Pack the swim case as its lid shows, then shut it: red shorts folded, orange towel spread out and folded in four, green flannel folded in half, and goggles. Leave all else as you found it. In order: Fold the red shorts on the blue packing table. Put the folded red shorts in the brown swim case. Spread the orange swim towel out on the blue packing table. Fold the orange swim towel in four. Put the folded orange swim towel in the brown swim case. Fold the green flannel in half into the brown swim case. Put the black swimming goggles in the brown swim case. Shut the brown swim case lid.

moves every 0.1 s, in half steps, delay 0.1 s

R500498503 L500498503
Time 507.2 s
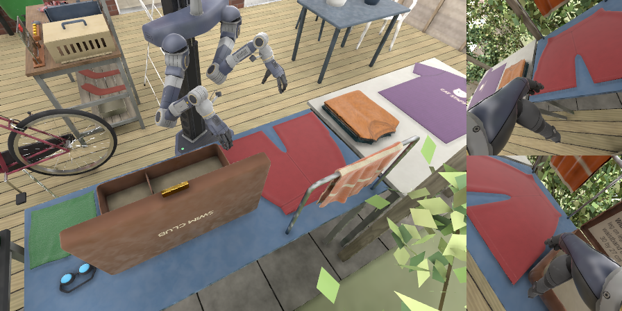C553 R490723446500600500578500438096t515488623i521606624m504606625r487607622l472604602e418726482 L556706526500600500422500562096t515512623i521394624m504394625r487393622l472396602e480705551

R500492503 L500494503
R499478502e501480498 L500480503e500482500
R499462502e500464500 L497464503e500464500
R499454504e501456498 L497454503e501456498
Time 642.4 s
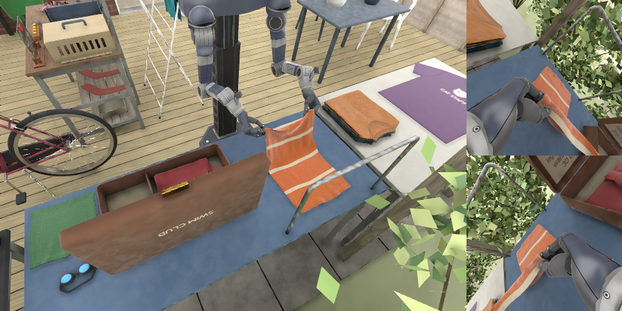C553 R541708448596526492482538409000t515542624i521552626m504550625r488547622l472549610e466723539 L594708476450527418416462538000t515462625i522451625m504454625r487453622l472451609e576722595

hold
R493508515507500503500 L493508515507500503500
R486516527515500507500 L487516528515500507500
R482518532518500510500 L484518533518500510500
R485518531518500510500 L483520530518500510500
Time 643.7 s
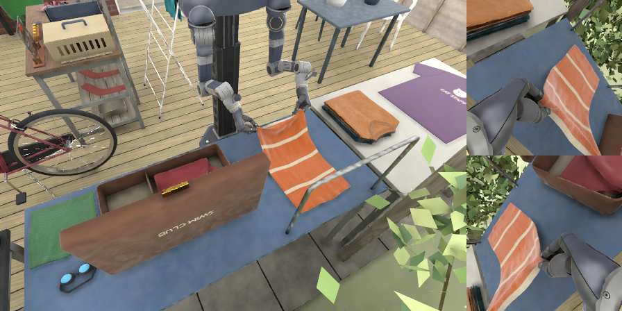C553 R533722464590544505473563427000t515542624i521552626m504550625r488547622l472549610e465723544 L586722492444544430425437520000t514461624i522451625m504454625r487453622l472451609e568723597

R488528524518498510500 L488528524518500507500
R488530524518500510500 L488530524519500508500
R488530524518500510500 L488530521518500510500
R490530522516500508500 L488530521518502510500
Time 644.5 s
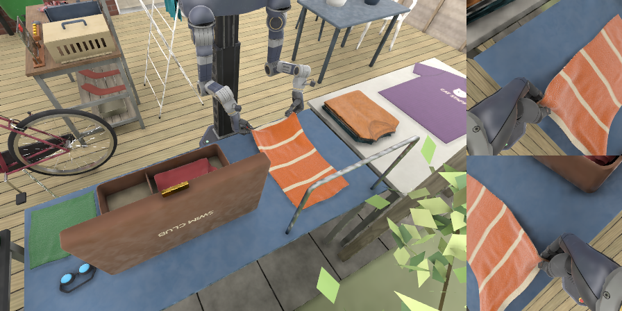C553 R527737474583553518464576446000t515542624i521552626m504550625r488547622l472549610e465723545 L581737502437553443435424502000t514461624i522451625m504454625r487453622l472451609e566723597

R496520512511500506500 L494520513512500504500
hold
hold
R499498502
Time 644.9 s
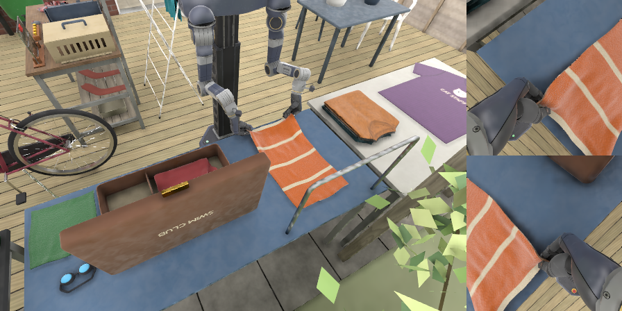C553 R526741476581554522461578451000t515542624i521552626m504550625r488547622l472549610e465723544 L580741504436555446437422496000t514461624i522451625m504454625r487453622l472451609e567723597

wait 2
R499500502 L500500500
R500500500
R500500500
hold
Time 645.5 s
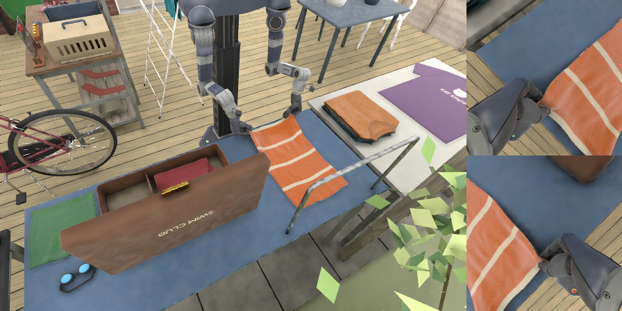C553 R526741476581554522461578451000t515542624i521552626m504550625r488547622l472549610e465723544 L580741504436555447437422496000t514461624i522451625m504454625r487453622l472451609e567723597

hold
Rt506537479i497477489m501491495r500502500l500502500 Lt506462479i497521489m501508495r500498500l500498500
R499498502t503517491i499495497m500503498r500508500l498509501 Lt503482492i498505497m501495499r499489501l499491501
R500496500t501491499i499511499m500516500r499518501l499519500 L500496500t502506499i499487501m500485501r499477502l499481501
R500496500500498500500t500481501i499516500m499520501r500520500l500521500 Lt501517501i500482501m500476502r499477501l500480500
Rt500477501i499518499m500518501 L500496503499500502500t502520501i500480500m501480500r501486499l501487499
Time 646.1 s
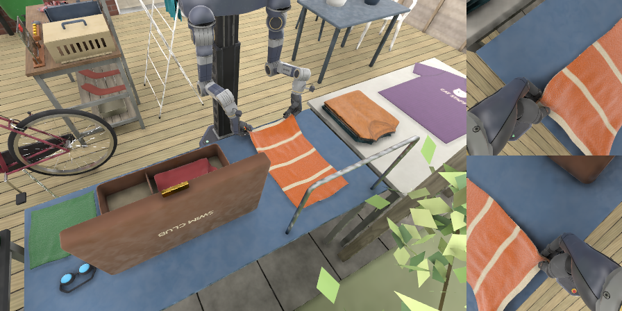C553 R527740476581554522461578451003t515541623i521558626m504559624r487559622l471562610e465723544 L580740504436555447437423496003t514461623i521443626m504444625r486437624l471438610e568723597

R499496502t500485501i500511499m500508500r501508499l501507499 Lt500514501i500488499m501489499r501496498l501493499
Rt500495500i500503500m500502500r500503500l501502499 L499496502t500504500i500496499m501498499
R497496500t500501500i500499500m500499500 L502496501t500499500m500501500l501498500
R490496497 L508496506502500501500i500501500
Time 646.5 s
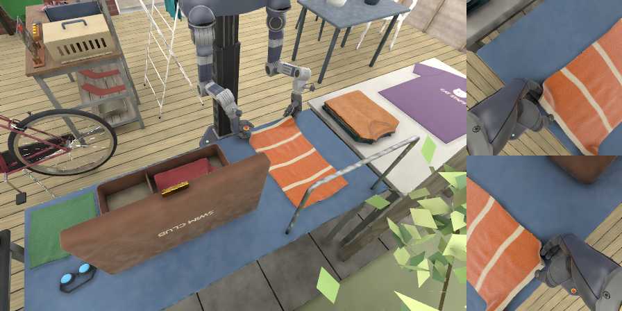C553 R527740476581554522461578451034t515522624i521571625m504571625r488570622l472572609e465723543 L580740504435554446438422497034t515478625i521429625m504429625r487429622l472428609e568723597

R482496493 L517496511i500501500
R470498489 L526498516e509498505
R463496485 L534498522e505500507
R461496484 L535496523e505500504
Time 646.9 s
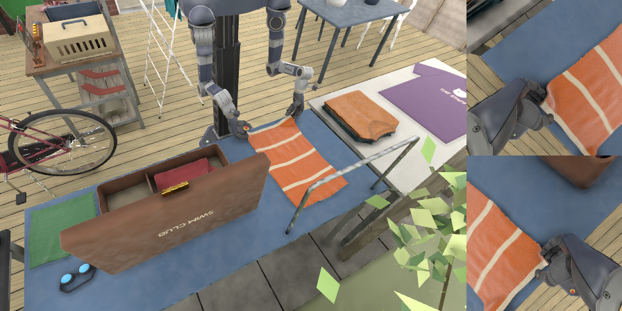C553 R522739474581554522461578451032t515523624i521570625m504571625r487571622l472572609e465723543 L585739506435554447438422496032t515477625i521430625m504430625r487429622l473427609e569723597

R463494485 L532492521e506500502
R468486489497500500500 L528486520498500499500e506498502
R475476493496500499500 L522476518497500497500e507500503
R477464497497500497500 L517464517495500496500e514498501
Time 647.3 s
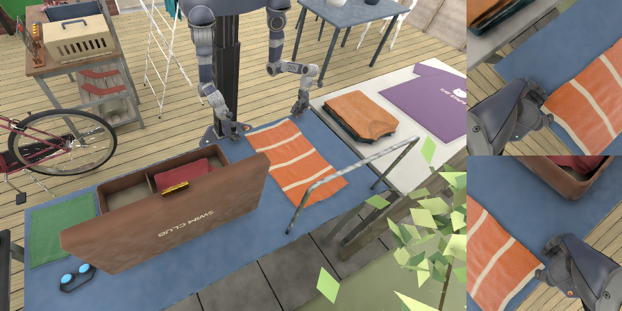C553 R514737471581555522461577450032t515523624i521570625m504571625r487571622l472572609e465723541 L592737511435554446438422497032t515477625i521430625m504430625r487429622l473427609e570723598

R478458498497500497500 L513458516
R487472500 L507472511498500499500
hold
hold
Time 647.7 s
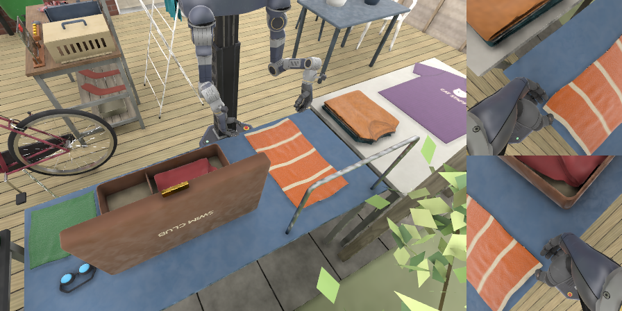C553 R511731470582554521462577449032t515523624i521570625m504571625r487571622l472572609e465723539 L594730513436554445436423498032t515477625i521430625m504430625r487429622l473427609e573722598

hold
R505494509489490504500t500495500i500505500m500505500r500505500l500505500 L504496498498510490500t500505500i500495500m500495500r500495500l500495500
R512490520480480509500 L511492496496518479500
R515490523477476512500 L512490494496520476500
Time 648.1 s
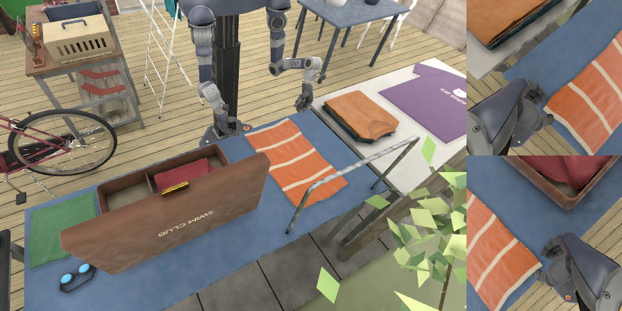C553 R512730472578558522464572440039t515520624i521574625m504574625r487574622l472576609e465723541 L595730513437558449431428504039t515480625i521426625m504426625r487425622l473423609e574722598

R515492523478478511500 L512490494496520476500
R515492523478478511500 L512492494497522475500
R515492523478476511500 L511490493497522475500
R517492524478476511500 L511490493496520476500
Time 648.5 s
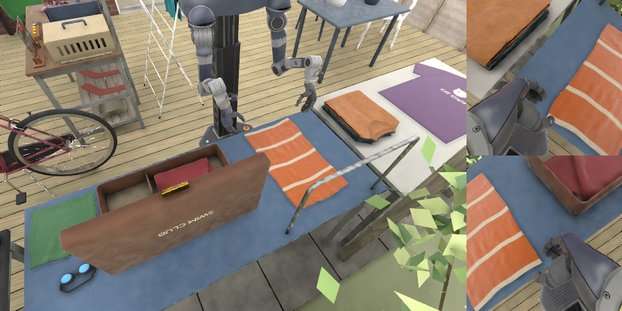C553 R515729477568569525470557423042t515519624i521575625m504576625r487575622l472577609e465723545 L598729511441569458420443518042t515481625i521425625m504425625r487424622l473422609e579721598

R514492524478478511500 L509492495496520476500
R515492525478478511500 L511492496497520475500
R517492524478478511500 L512492494497520475500
R517492524478478511500 L511492493496520476500
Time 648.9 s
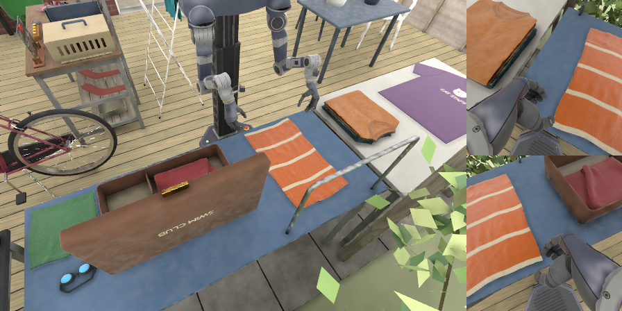C553 R518727482557579523481540411042t515519624i521575625m504576625r487575622l472577609e463723549 L602727510449579465415459532042t515481625i521425625m504425625r487424622l473422609e581720598

R517492524478476511500 L509492495496522476500e515496507
R515494525478476511500 L511492496496522476500e515496507
R517494527478478508500 L511494496498520477500e506498505
R517494527480478509500 L509494495496520476500e502498504
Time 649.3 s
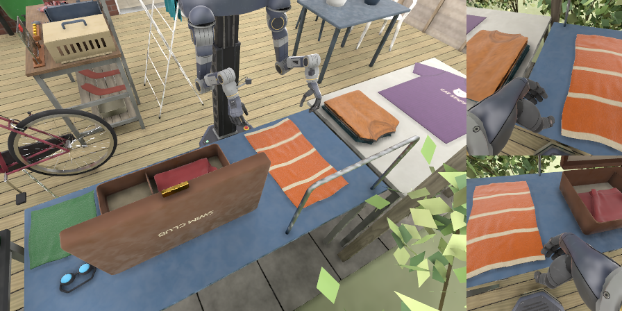C553 R522726487547586518495523403042t515519624i521575625m504576625r487575622l472577609e462723554 L604726509459586471415475547042t515481625i521425625m504425625r487424622l473422609e583720599

R517494527478478511500 L509494495497520475500
R517496527478478511500 L509496495497520475500
R517496527478476511500 L509496495496520476500
R517496527478476511500 L509496495496520476500
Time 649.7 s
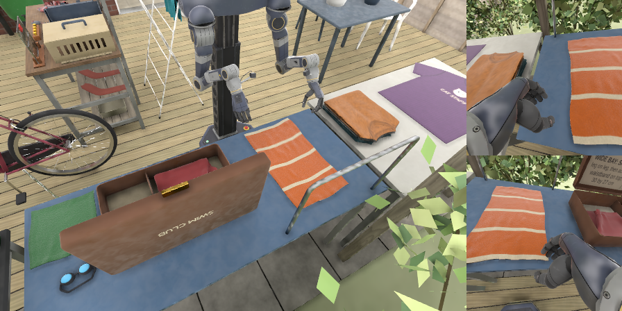C553 R526725492536593511511507401042t515519624i521575625m504576625r487575622l472577609e459723558 L608726508471592475421492561042t515481625i521425625m504425625r487424622l473422609e583719600

R517498527478478511500 L509496495496520476500
R519498528477478510500 L507496495496522476500
R520498529480476509500 L508498496498522477500
R517500527485472506500 L511498496498520483500
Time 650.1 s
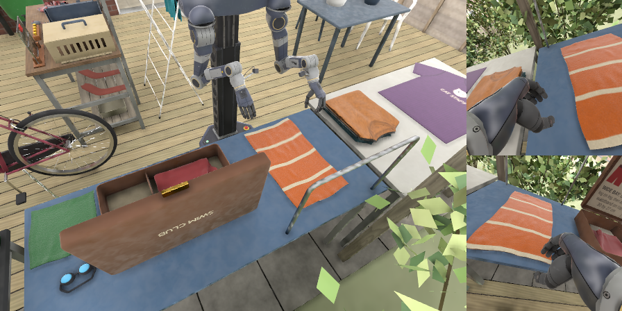C553 R530725498528596501529492405042t515519624i521575625m504576625r487575622l472577609e455722562 L610725506485596476432507573042t515481625i521425625m504425625r487424622l473422609e582720602

R518500525489468504500 L512498494500520490500
R518500525492468504500 L512500494502522491500
R518500525493466502500 L512500494501522493500
R517500527493466502500 L512498494501522493500e535484508
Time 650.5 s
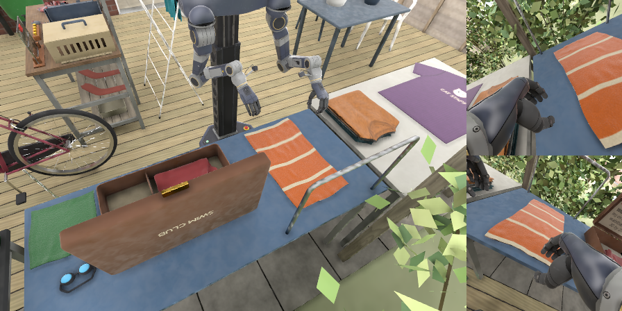C553 R534726503524597500552487416042t515519624i521575625m504576625r487575622l472577609e453721564 L614726505488597479446511583042t515481625i521425625m504425625r487424622l473422609e587718603

R517498527492466504500 L512498494501522493500e538482507
R517498527492466504500 L512498494501522493500
R520500526493468502500 L511498493501522493500
R520500526493468502500 L511498493502522491500
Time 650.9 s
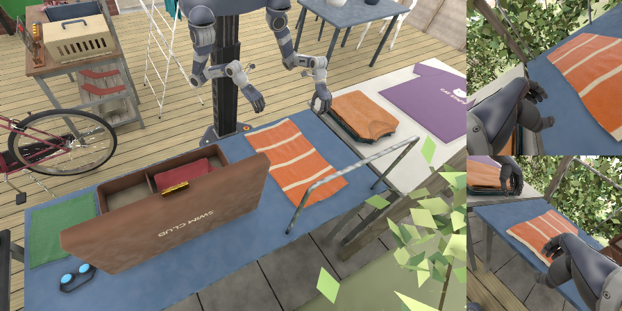C553 R538726509522598500573484433042t515519624i521575625m504576625r487575622l472577609e453721563 L617725503490598482462513592042t515481625i521425625m504425625r487424622l473422609e595714604

R519500528492466501500 L511500496502520491500
R519500528493466502500 L511500496501522493500
R519500528492466504500 L511498493501522493500
R520500526492466504500 L511498493501522493500
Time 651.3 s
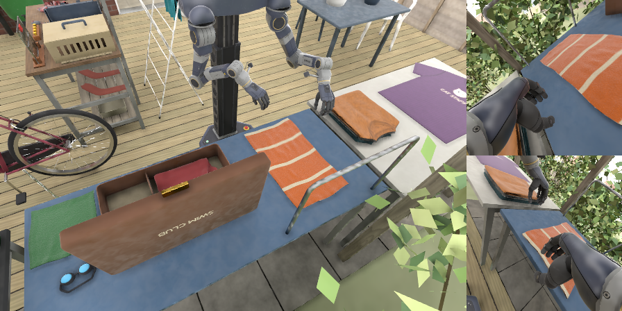C553 R543726515520598499588482456042t515519624i521575625m504576625r487575622l472577609e454722560 L620726502493599485479513597042t515481625i521425625m504425625r487424622l473422609e601710604

R520502526493466502500 L511500493501522493500
R520500526493466502500 L512500494502522491500
R520500529492468504500 L511500496502522491500
R520500529492468504500 L509500495501520493500
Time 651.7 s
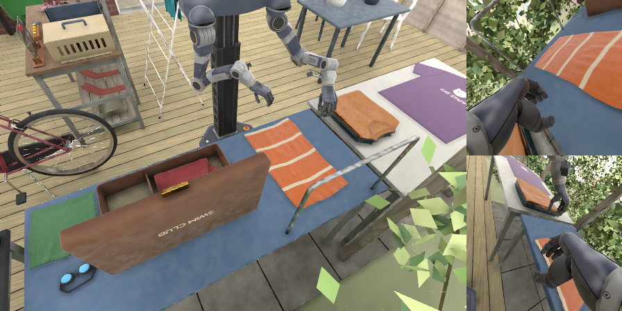C553 R548726521517599498597483481042t515519624i521575625m504576625r487575622l472577609e457723555 L623726501497599487497512599042t515481625i521425625m504425625r487424622l473422609e607706602

R520502529493466502500 L511500493501520493500
R520502529493466502500 L511500493501522493500e525478492
R521502528492466504500 L509500495501522493500e525478492
R521500528492466504500 L511500496502522491500
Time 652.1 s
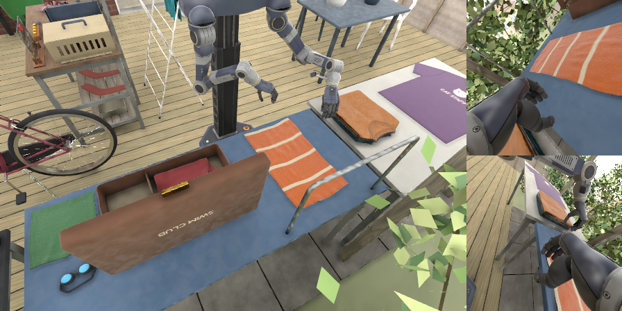C553 R553727527515599496599485508042t515519624i521575625m504576625r487575622l472577609e461724549 L626726499500599488514511598042t515481625i521425625m504425625r487424622l473422609e612702601

R520500529493468502500 L511502493502522491500
R522502530493468502500 L511502493501522493500
R522502530493466502500 L511500496501522493500
R522502530492466504500 L509500495502522491500
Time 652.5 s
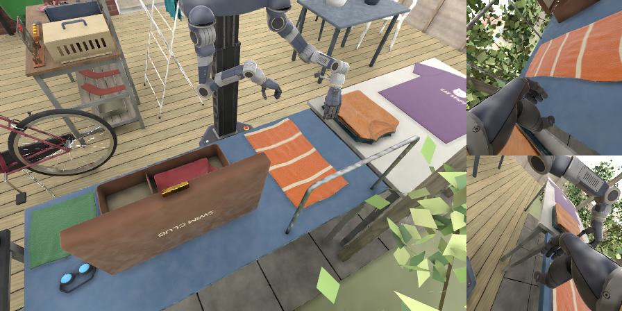C553 R558727534514599494593489534042t515519624i521575625m504576625r487575622l472577609e467723541 L629727498504599489531509595042t515481625i521425625m504425625r487424622l473422609e615698598

R523504529492466504500 L511502493502522491500
R523504529493466502500 L511504493501522493500
R522502530493466502500 L511502496501520493500
R522502530493468502500 L509502495502520491500
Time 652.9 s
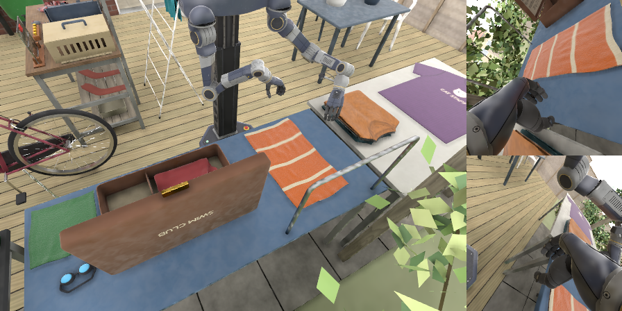C553 R564728540513599492581494558042t515519624i521575625m504576625r487575622l472577609e475722534 L632728496508599489547506588042t515481625i521425625m504425625r487424622l473422609e618695594

R523504529493468502500 L511502493502522491500
R523504529492466504500 L509504495501522493500
R521504528493468502500 L509502495501520493500
R512502520497482500500 L505500497501512496500
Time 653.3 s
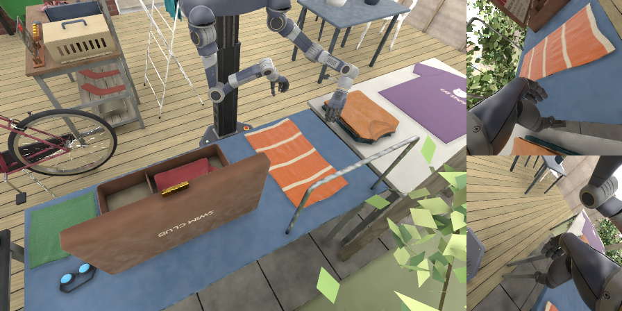C553 R569729546513599489564500577042t515519624i521575625m504576625r487575622l472577609e484719528 L635729494513599488561501579042t515481625i521425625m504425625r487424622l473422609e621692589

R502500507498494499500 L500498500501504498500
hold
hold
hold
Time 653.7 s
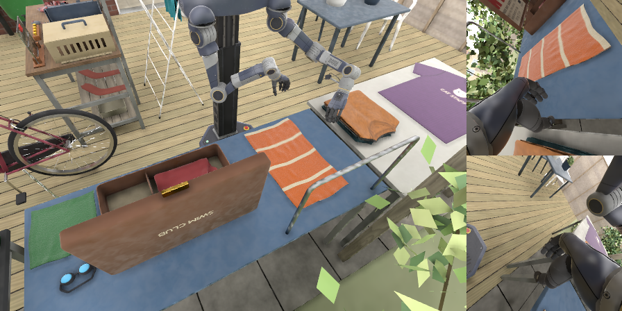C553 R570729547514598489562500578042t515519624i521575625m504576625r487575622l472577609e484718527 L635729494513599489563501578042t515481625i521425625m504425625r487424622l473422609e621691589

hold
B503500497
B511501488
B522501475
B532501463
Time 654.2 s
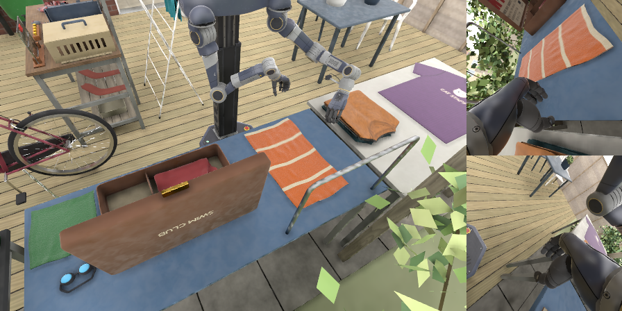C553 R570729544514598488564500577042t515519624i521575625m504576625r487575622l472577609e484718524 L634728489513598488565501576042t515481625i521425625m504425625r487424622l473422609e623691580

B541501453
B547500445
L498500499 B551500441
L496498502 B552500441
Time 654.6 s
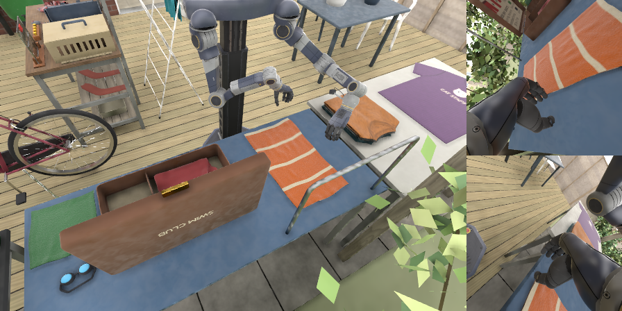C553 R571730515511598487575500566042t515519624i521575625m504576625r487575622l472577609e483718509 L626729452510599487576501565042t515481625i521425625m504425625r487424622l473422609e629691542

B550500443
R496498505 B545500447
B538501455
B529501465
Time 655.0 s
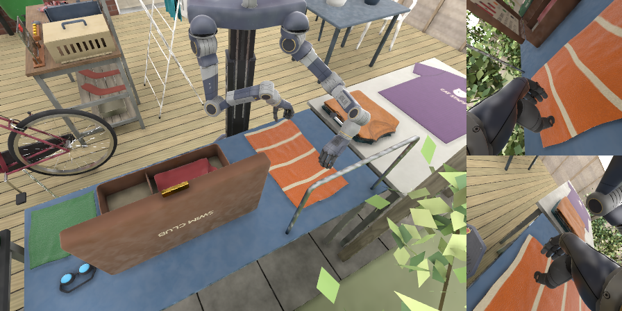C553 R566729485509598485585500552042t515519624i521575625m504576625r487575622l472577609e478718496 L609730413508599485586500552042t515481625i521425625m504425625r487424622l473422609e628691504

B519501477
B508500490
hold
hold
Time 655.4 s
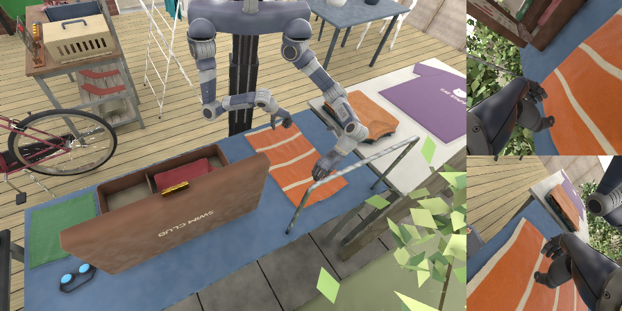C553 R563729476508598485588500547042t515519624i521575625m504576625r487575622l472577609e477718492 L602729402507599485589500547042t515481625i521425625m504425625r487424622l473422609e627691495

hold
hold
hold
hold
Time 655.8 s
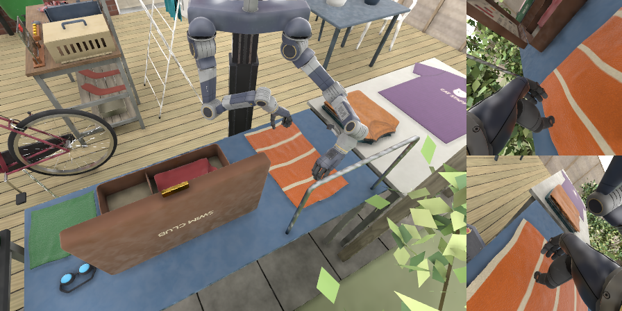C553 R563729476508598484588500547042t515519624i521575625m504576625r487575622l472577609e477718492 L602729402507599485588501547042t515481625i521425625m504425625r487424622l473422609e627691494

hold
hold
hold
R490524512503500500500 L498524493500500503500
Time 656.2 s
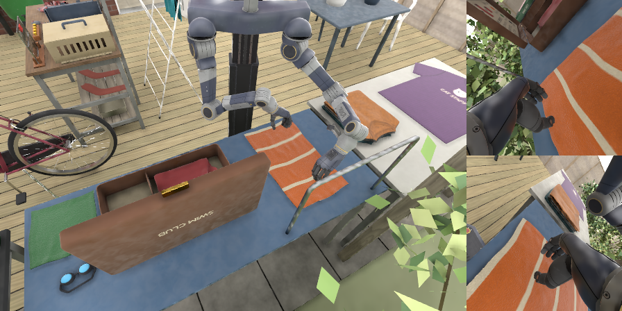C553 R563729477508598484588500547042t515519624i521575625m504576625r487575622l472577609e477718492 L602729402507599485588501547042t515481625i521425625m504425625r487424622l473422609e627691495

R481548523507502498500 L497548485502500504500
R481548523505502497500 L496548486502502504500
R488540518504502498500 L496540492502502504500
R493534512 L500534497
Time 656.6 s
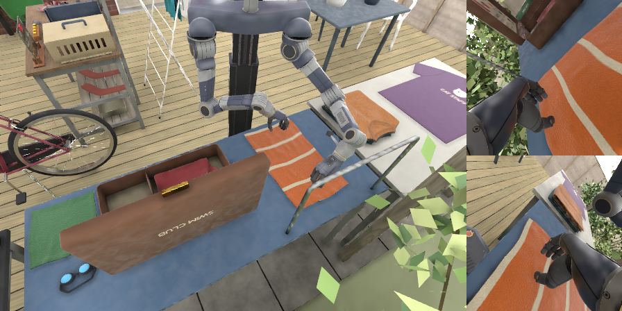C553 R560738481509599488589497546042t515519624i521575625m504576625r487575622l472577609e472722502 L602738399504599486589503546042t515481625i521425625m504425625r487424622l473422609e623693491

R495530506501500498500 L499528502
R496524505 L499522502
R496520505500500500500 L497518500
R497514503 L496514502
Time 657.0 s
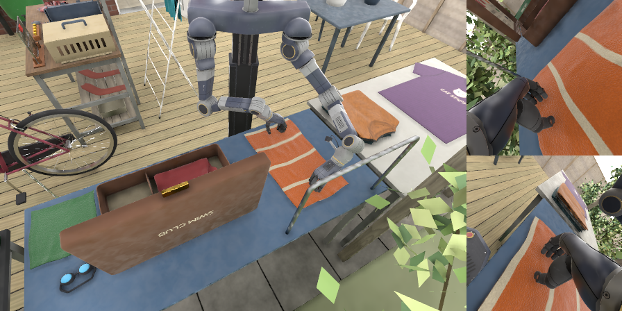C553 R560745482510599489589496546042t515519624i521575625m504576625r487575622l472577609e470723505 L602745399503599486589503546042t515481625i521425625m504425625r487424622l473422609e621695491

R499510502 L497510503
hold
hold
hold
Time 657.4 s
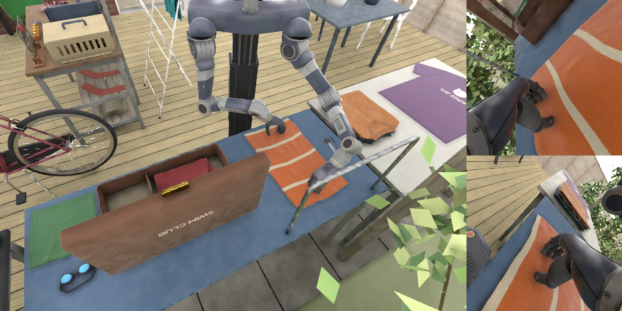C553 R560747482509599489589497546042t515519624i521575625m504576625r487575622l472577609e470723506 L602747399504599486589503546042t515481625i521425625m504425625r487424622l473422609e621695491

hold
hold
R497498503
L497496503
R497500503
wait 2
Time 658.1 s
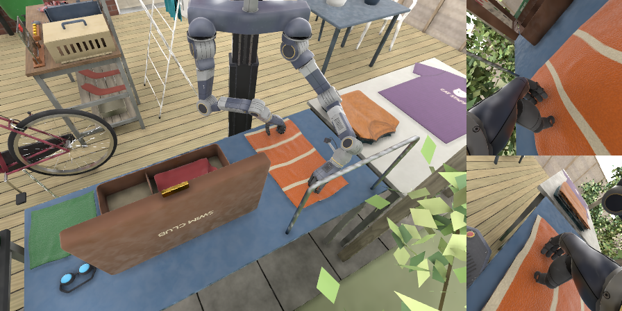C553 R559747482509599489589497546042t515519624i521575625m504576625r487575622l472577609e469723506 L602746399504599486589503546042t515481625i521425625m504425625r487424622l473422609e621695491

L497500500
R497502500 L497502500
R497504500 L499504502
R499506502 L499504502
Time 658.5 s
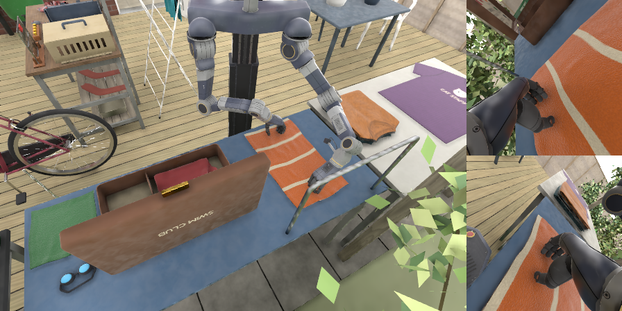C553 R559747482509599489589497546042t515519624i521575625m504576625r487575622l472577609e469723506 L602747399504599486589503546042t515481625i521425625m504425625r487424622l473422609e621696491

R499506502 L497504500
R499504502 L499504502
R500504500 L499506502
hold
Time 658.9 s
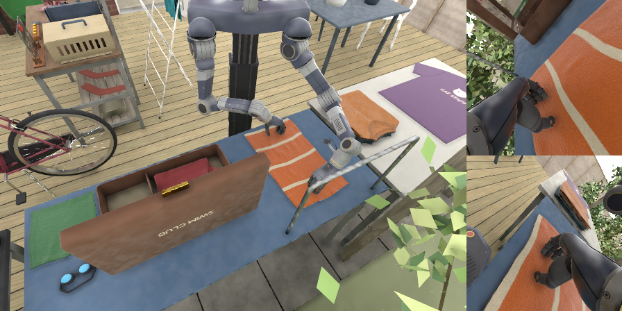C553 R559748482510599489589497546042t515519624i521575625m504576625r487575622l472577609e469723506 L602748399504599486589503546042t515482624i521425625m504425625r487424622l473422609e620696491

hold
hold
Rt500506500i500495500m500495500r500495500l500494500 Lt500493500i500505500m500505500r500505500l500504500
hold
R499504502m500495500r500495500l500494500 L500506500i500505500m500505500r500505500l500504500
